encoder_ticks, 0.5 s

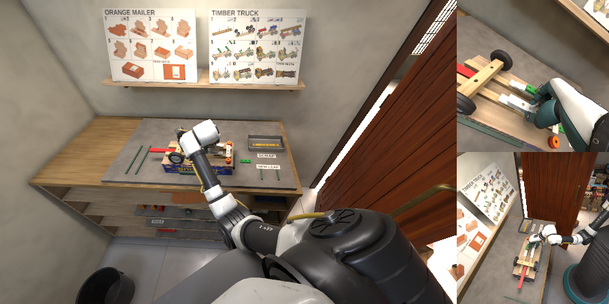R joints 28 -4 91 -22 -84 35, 572 -254 148, 10 7 -99, 80 -60 3, 6, tips 15 31 125, 16 60 126, 7 44 66, -10 41 59, -21 41 53. Torso joints 445. Base. Head -33 46. Camera 60 -46 689, 59 -37 -72, -54 -84 0
2365,2002,3088,1798,1096,2450,6,15,31,125,16,60,126,7,44,66,-10,41,59,-21,41,53,445,0,0,2048,1678,2570

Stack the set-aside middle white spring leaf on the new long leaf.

2350,2004,3073,1799,1123,2460,0,16,38,123,17,53,124,7,44,66,-10,41,59,-21,41,53,445,0,0,2048,1679,2570
